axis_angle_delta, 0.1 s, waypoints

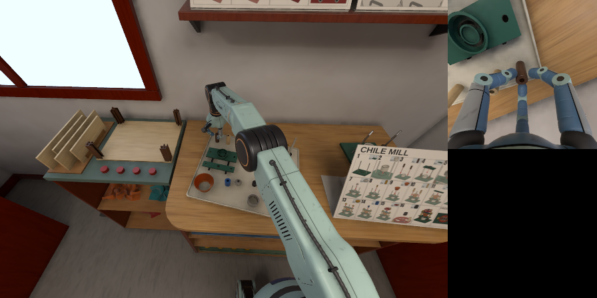R 665 284 61, 9 3 -100, 87 48 9, 24, tips 0 -19 147, 18 11 146, -18 10 146. Base. Camera 46 214 701, 63 3 -77, 5 -100 0

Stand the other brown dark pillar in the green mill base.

position: 0.0 0.0 0.0; rotation: 0.19 -0.91 -0.38 0.9; gripper: 1.4; thumb: 0.0 0.5 0.0; index: -0.5 -0.4 0.0; middle: 0.4 -0.2 0.0
base: 0.0 0.0 0.0
